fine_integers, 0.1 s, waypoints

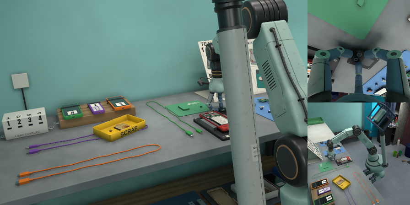R 519 -124 9, 0 -10 -99, 0 -99 10, 30, tips 0 -24 133, 19 11 132, -19 11 132. Base. Camera -443 540 440, 89 -33 -32, -37 -93 -6
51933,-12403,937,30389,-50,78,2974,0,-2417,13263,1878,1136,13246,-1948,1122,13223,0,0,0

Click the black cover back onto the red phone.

51945,-12406,2112,30342,-35,-57,1497,0,-2008,13072,1378,736,12946,-1548,822,12923,40,0,-2
